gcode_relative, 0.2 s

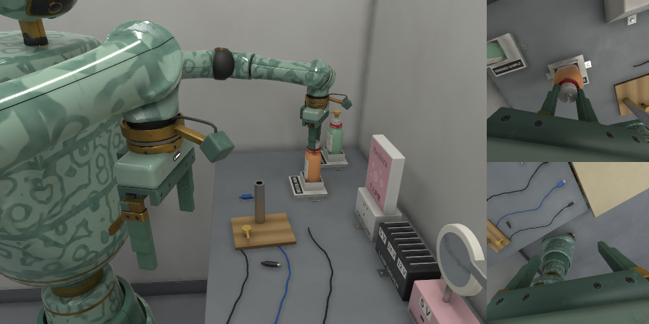R 400 -216 344, 0 0 -100, 0 -100 0, 110. L 538 492 161, -1 1 -100, -24 -97 0, 32. Base. Camera 599 -565 637, -23 86 -46, 97 25 -3

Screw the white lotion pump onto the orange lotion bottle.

T2 G91 G1 X0.0 Y0.0 Z0.0 A0.0 B0.0 C0.0 S22.5
